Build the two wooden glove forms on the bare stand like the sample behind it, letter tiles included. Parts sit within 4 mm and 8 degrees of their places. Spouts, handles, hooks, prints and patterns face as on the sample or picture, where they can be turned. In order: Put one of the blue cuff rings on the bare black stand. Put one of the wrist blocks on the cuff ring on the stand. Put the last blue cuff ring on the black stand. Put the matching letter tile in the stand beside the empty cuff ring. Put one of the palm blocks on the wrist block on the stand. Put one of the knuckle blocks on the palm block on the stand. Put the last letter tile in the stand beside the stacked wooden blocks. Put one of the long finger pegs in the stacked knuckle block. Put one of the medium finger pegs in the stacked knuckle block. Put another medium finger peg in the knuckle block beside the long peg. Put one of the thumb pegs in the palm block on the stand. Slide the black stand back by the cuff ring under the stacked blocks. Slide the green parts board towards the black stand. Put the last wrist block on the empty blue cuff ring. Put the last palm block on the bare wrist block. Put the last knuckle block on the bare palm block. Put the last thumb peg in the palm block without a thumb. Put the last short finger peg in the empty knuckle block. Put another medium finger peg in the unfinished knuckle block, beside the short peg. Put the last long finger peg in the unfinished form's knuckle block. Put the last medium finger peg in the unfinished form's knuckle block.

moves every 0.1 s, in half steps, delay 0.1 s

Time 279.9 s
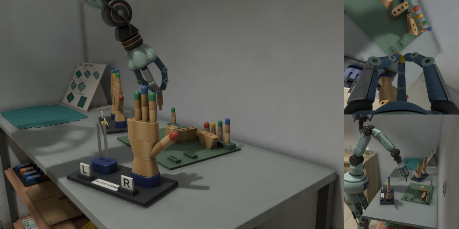C512 R486531485541588524581476447010t500487645i512508646m489506645e397427440

R464480399496506504500
R464480399498506502500
R464478399498506502500
R466478403498506504500
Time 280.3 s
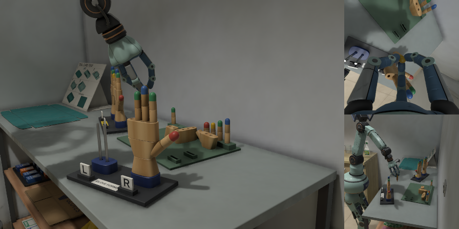C512 R479526465541589521579477444010t500487645i512508646m489506645e385421431

R471484414
R477492434498504502500
R487504460
R498514486t499523485m529486478
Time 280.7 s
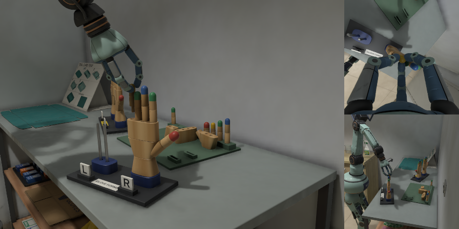C512 R472523447540589519578478441010t500487645i512508646m489506645e375418425

R502512498
R500504500498500500500
hold
hold
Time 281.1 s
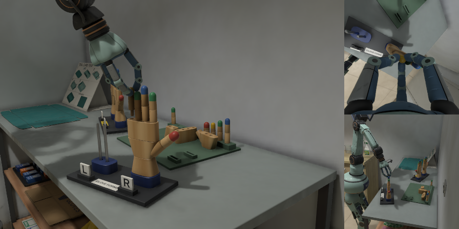C512 R471525445540590518577477441010t500487645i512508646m490506645e376418425

hold
R502500500
hold
hold
R498504498502500498500
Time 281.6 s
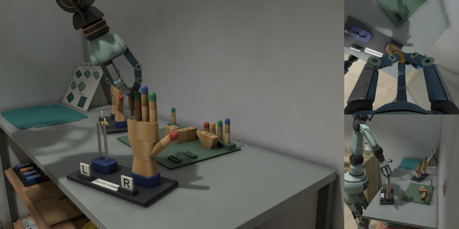C512 R472525445540590518577477441010t500487645i512508646m490506645e376418425

R498510498502500496500
R498512498
R498512498
R500512500t499523485
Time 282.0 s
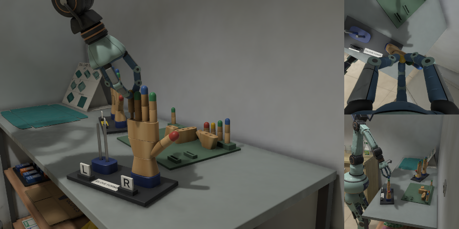C512 R471527445542589519577476441010t500487645i512508646m490506645e376418425

R500512500
R500512500t499523485
R500514500t499523485i469481474
Rt499523485
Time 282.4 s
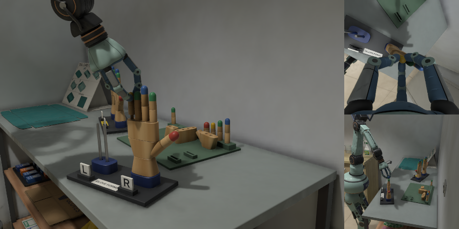C512 R471528444542589519577476441010t500488645i512508646m490507645e377418425

Rt499523486
Rt499523485m529485477
Rt499523485
Rt499523485
Rt499523485i469480473
Rt499523485
Rt499523485
Rt499523485
R500514500t499523485
R500522502t498523485
R502526502t498523485
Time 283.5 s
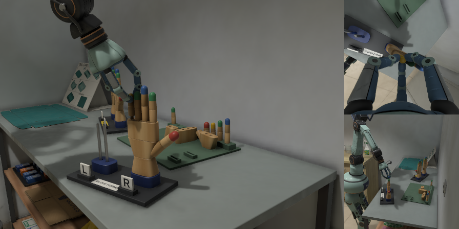C512 R471529444542589519577476441010t500488645i512509646m490507645e377418425

R502526502t498523485i468480472
R502526502t498523485
R500524502t500524485i468480474m528482476
R500524502
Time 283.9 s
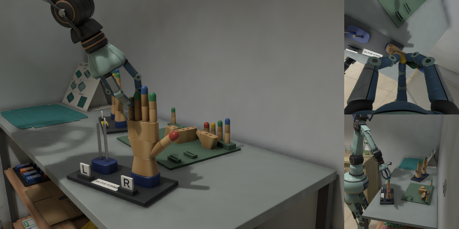C512 R471532444543588519577476441010t500489644i513509645m491507644e379419426

R502524502
hold
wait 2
R504518502
R502512502
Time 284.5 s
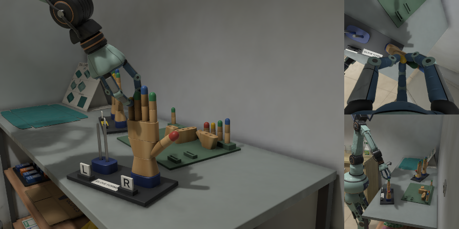C512 R471532444543588519577475441010t500489644i513509645m491507644e379419426

R502506502
R502502502t500518489i475484482m522486483
R502502502t500507497i491494496m508495496
Rt500499500i501501500m500501500
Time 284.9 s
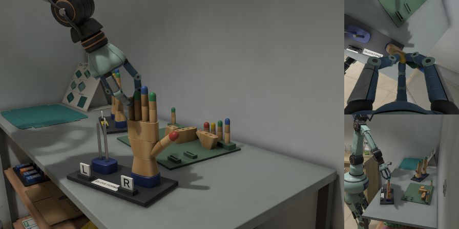C512 R471531444542589519577476441010t500488645i513508646m490507644e379419426

Rt500497500i503502500m498502500
Ri503502500m498502500
hold
Rt500499500
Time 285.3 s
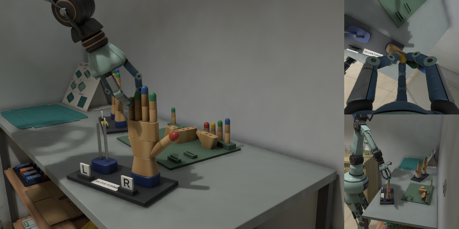C512 R471531445542589519577476441016t500485645i516510646m488508645e379419426

hold
R500496500
R498484498
R494468496
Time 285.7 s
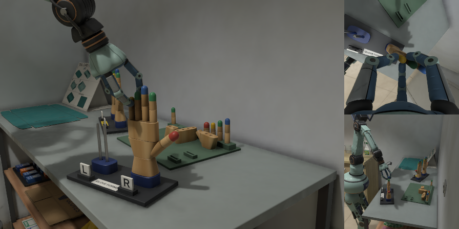C512 R471531445542589519577476441018t500484645i516511646m487509645e379419426

R494448494502500502500t500498500m498501500
R500436492504502506500t500493501i504502500m493503501
R520444484508504516500t500492501i505502500m492503501
R540462473512504528500t500493501
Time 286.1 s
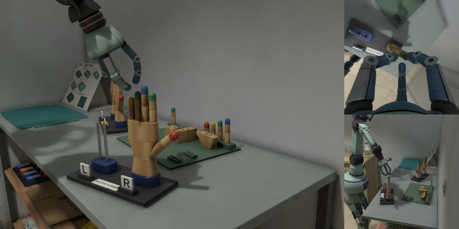C512 R471519443539590521577480439024t500480645i518512646m484510645e372417424

R551480467517504534500
R553494465517506536500m498501501
R549504465515506536500
R547508467515506534500
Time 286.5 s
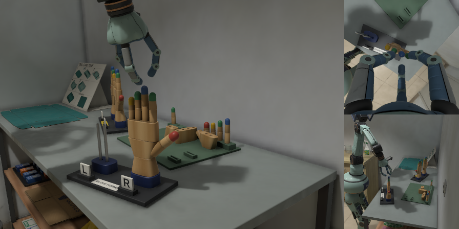C512 R481515436517594530576507436033t500475646i521513646m479512646e388421423

R549510467515508534500
R551514467515508536500
R549518467515506536500
R549522465513506536500
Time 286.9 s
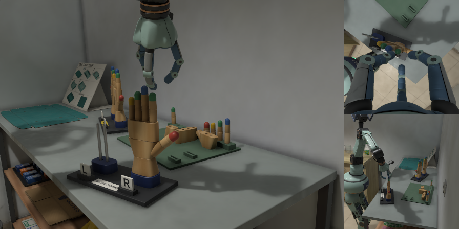C512 R491518429493591540567534434034t500475646i521513646m478513647e410432417

R549528467511506536500
R549538467511504536500
R540562473509504530500
R528582482506504522500
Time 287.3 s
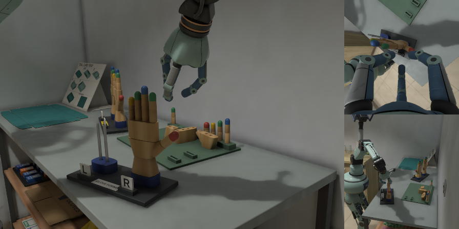C512 R501525422471583548552556435034t500475646i521513646m478513647e432454409

R514580494504502512500
R502572502
R496546506
R494524508
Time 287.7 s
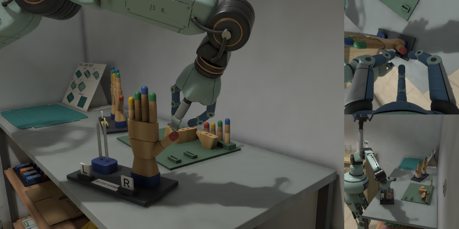C512 R503541421465579551547561436034t500475646i521513646m478513647e442471406

R496510506
hold
hold
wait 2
R496510506
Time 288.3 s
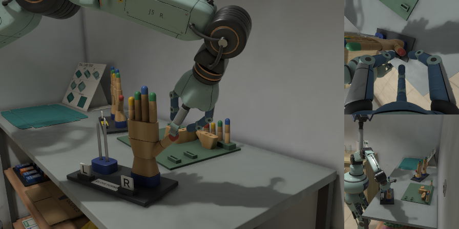C512 R502543422466579550547561436034t500475646i521513646m478513647e442470406

R490520512
R488526516502500498500
R488526516
R490522512
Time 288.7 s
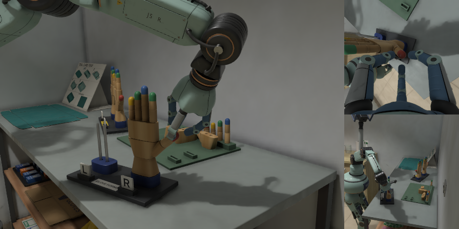C512 R501547424466579551547561437034t500475646i521513646m478513647e441469407

R494516510
R496508506
hold
hold
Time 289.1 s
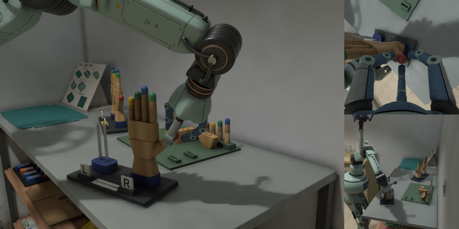C512 R499550426466579551547561437034t500475646i521513646m478513647e441468408

Rt500505501i496497501m506497500
Rt500511501i491494501m510494500
Rt500509500i493495500m507496499
Rt500504498i494496497m506496497
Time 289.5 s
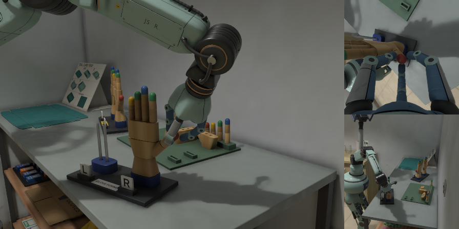C512 R499550426466579551547561437026t500479647i519511647m482511647e441468408

Rt500506496i491495495m510494495
Rt500509495i488493493m513492493
hold
hold
R498498498500504496500t500515493i481490489m519489489
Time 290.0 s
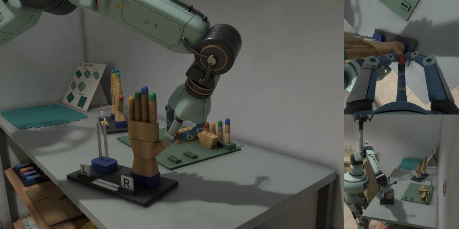C512 R499550426466579551547561437017t500483646i515508646m486508646e441468409

R494498498500506492500t500523487i472484480m529484479
R492498498498504492500t500524486i471484478m530483478
R492500500498502494500m529484478
R492504502i472484479m528484479
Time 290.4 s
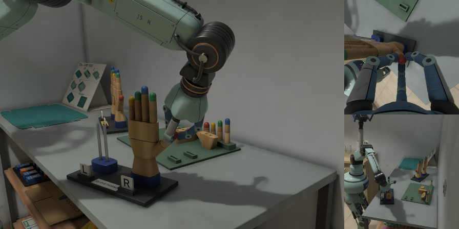C512 R498550426471580552548559435015t500484646i514508646m487507646e438464409

R492508504t500522487m527484479
R492510506m527484480
R490512508
hold
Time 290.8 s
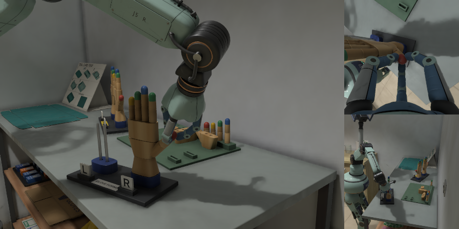C512 R497550426473581552549558435015t500485645i515508646m488508645e437461409

Rt500522487i470484478m528483478
hold
hold
Rt500523486i469483477m529482477
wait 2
R496508504
R498504502
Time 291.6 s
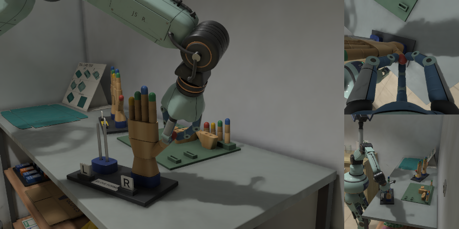C512 R497550426473581551549558434015t500485645i515508646m488508645e437461409

R502500500
R504498498t500518490i476487484m523486484
R504498498t500506497i491495496m509495496
Rt500499500i501500500m500501500
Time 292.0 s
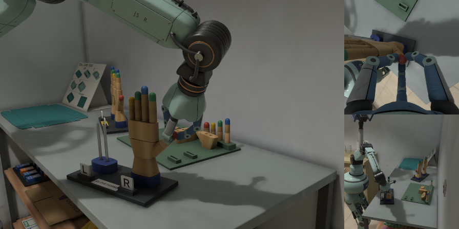C512 R498550426472581551549558435015t500485645i515508646m488508645e438462409

Rt500497500i503502500m498502500
Rt500496500i504502500m497502500
Rm498502499
Rt500499500i502501500m497502500
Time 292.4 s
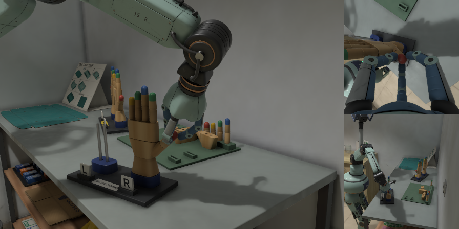C512 R498550426472581551549558435022t500481646i518509646m485509646e438462409

Rt500498500i501501500m496502500
R500498500t500498501i501501500m496501501
R506488494t500497501i501501500
R514476486
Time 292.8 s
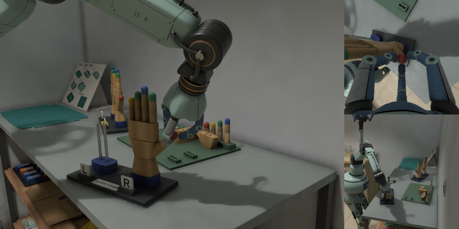C512 R498549425472581551549558435028t500478646i520511646m481511646e438462409

R520462480i500501500
R520448482t500494500i505504500m494503500
R510444512498500498500t500486500i512508500m487507500
R499448548494502494500m488507500
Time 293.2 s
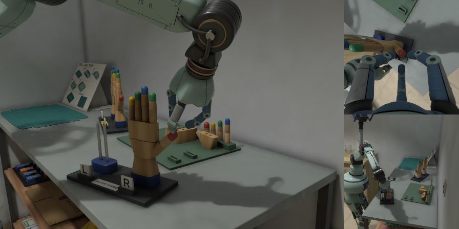C512 R502540422473581551549558434035t500474647i522513646m478512646e438463407

R491472580492502492500
R490498598490502490500
R490518604488502490500
R490526604488502490500
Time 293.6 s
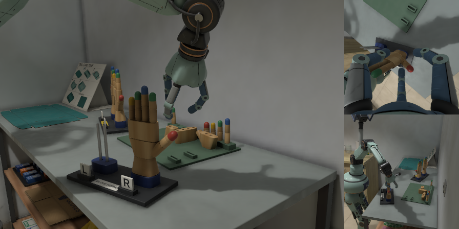C512 R501536440479586546551550430058t500463646i532519646m468518646e433454416

R490530600490502490500
R490530600490502490500
R492528600490502490500
R492530602490502488500
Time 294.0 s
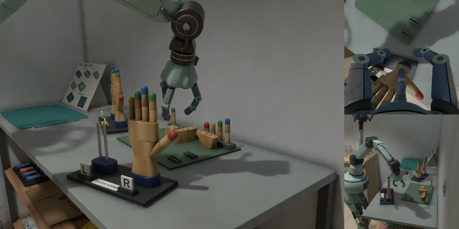C512 R499542462485591538553540425058t500463646i532519646m468518646e429450429

R490530600490502488500
R490528600490502490500
R490530600490502490500
R492530600490504488500
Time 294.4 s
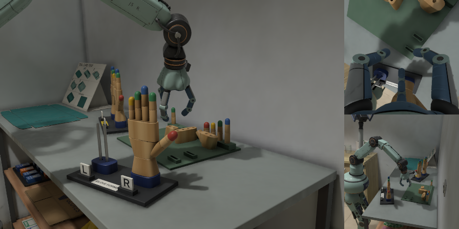C512 R497549484493595531555529422058t500463646i532519646m468518646e427451441

R492528600490504488500
R490528600490502490500
R490530600490502490500
R490530602490502488500
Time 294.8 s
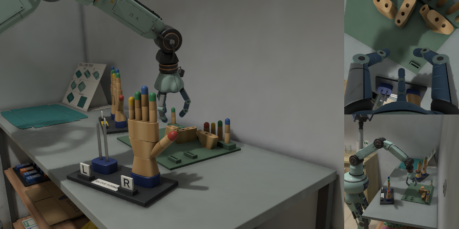C512 R495556506501597523555518419058t500463646i532519646m468518646e425456454

R490530602490502488500
R490530600490502490500
R492530600490502490500
R492530596492502488500
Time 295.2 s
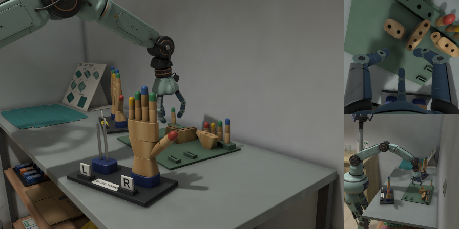C512 R493562528508599514555507417058t500463646i532519646m468518646e424466468

R491528582494502490500
R495524560494502494500
R501522532498500496500
R502518512
